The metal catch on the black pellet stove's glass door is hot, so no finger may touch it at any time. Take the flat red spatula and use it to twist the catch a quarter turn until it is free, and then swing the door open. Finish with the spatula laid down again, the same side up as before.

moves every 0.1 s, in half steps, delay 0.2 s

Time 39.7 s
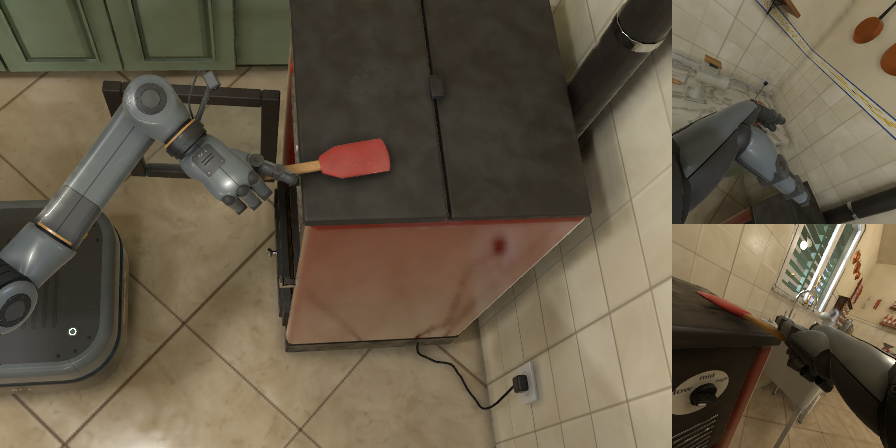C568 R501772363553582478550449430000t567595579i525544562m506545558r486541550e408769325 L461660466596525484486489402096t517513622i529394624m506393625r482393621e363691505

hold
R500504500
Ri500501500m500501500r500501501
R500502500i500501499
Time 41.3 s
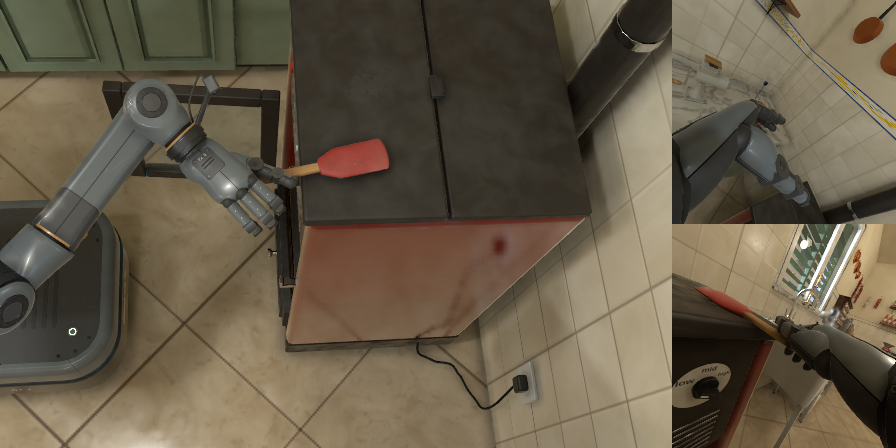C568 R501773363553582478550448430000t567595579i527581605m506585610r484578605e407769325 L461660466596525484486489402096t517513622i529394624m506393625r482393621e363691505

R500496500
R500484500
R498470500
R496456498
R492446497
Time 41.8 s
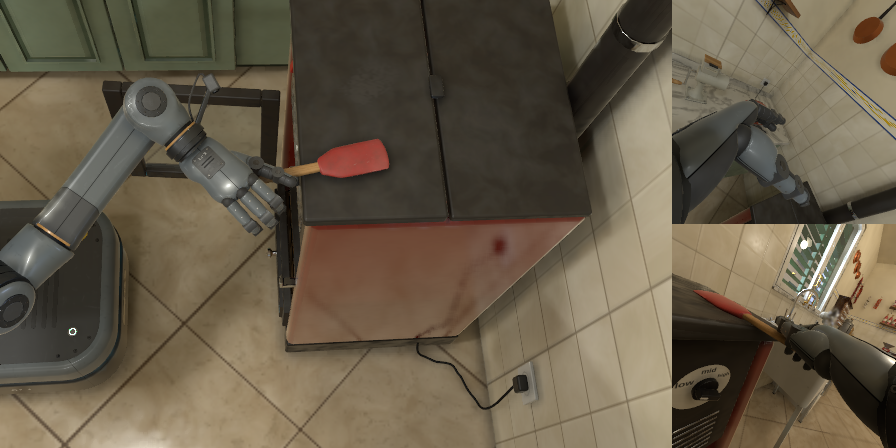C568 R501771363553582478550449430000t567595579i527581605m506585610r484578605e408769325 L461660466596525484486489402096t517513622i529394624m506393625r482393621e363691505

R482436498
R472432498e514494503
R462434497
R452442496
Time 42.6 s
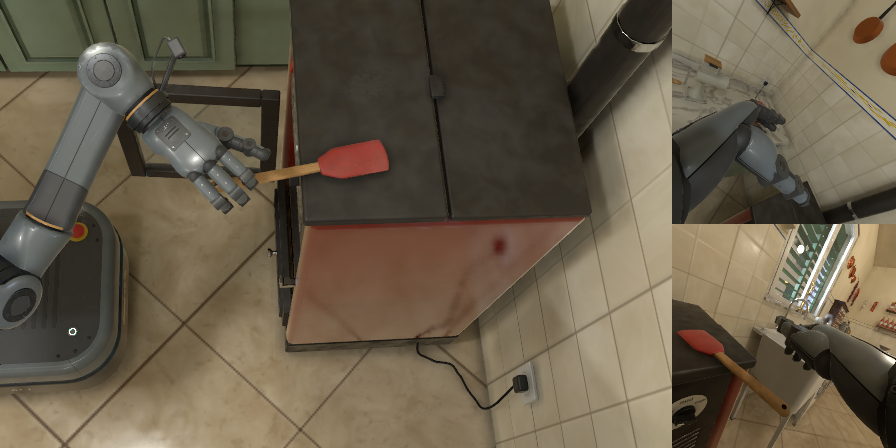C568 R487746362553582478550449430000t567595579i527581605m506585610r484578605e409768326 L461660466596525484486489402096t517513622i529394624m506393625r482393621e363691505

hold
hold
hold
hold
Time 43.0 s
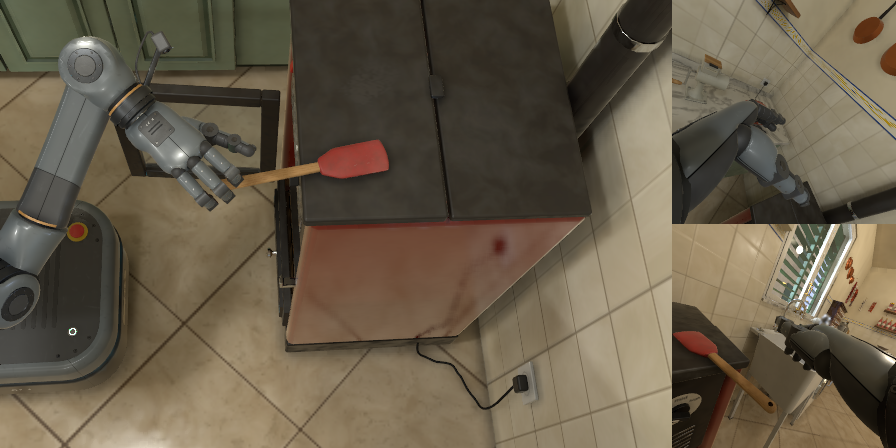C568 R486745362553582478550448430000t567595579i527581605m506585610r484578605e409769327 L461660466596525484486489402096t517513622i529394624m506393625r482393621e363691505

hold
hold
hold
hold
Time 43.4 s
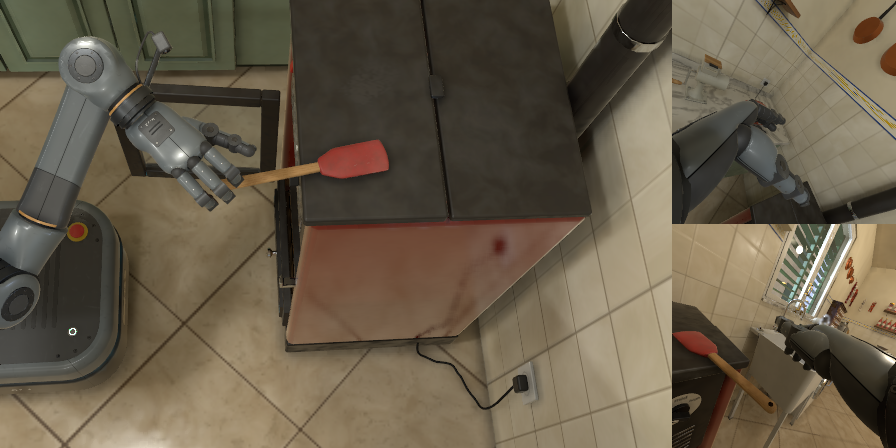C568 R486745362553582478550448430000t567595579i527581605m506585610r484578605e409769327 L461660466596525484486489402096t517513622i529394624m506393625r482393621e363691505

hold
hold
hold
hold
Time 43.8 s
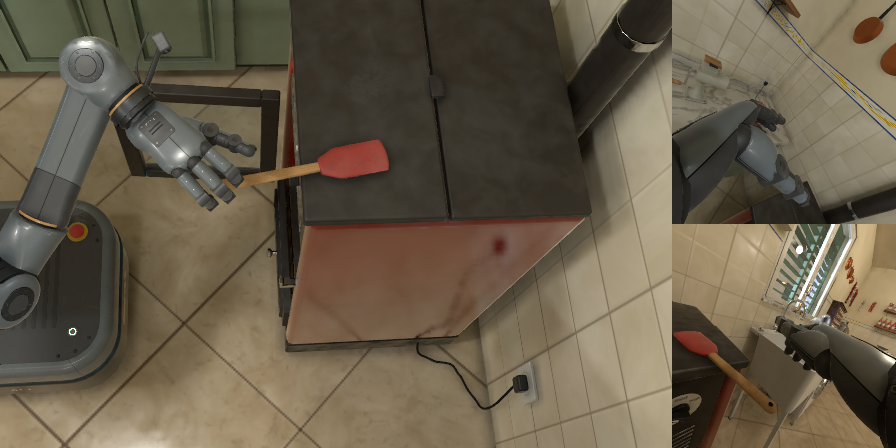C568 R486745362553582478550448430000t567595579i527581605m506585610r484578605e409769327 L461660466596525484486489402096t517513622i529394624m506393625r482393621e363691505

done
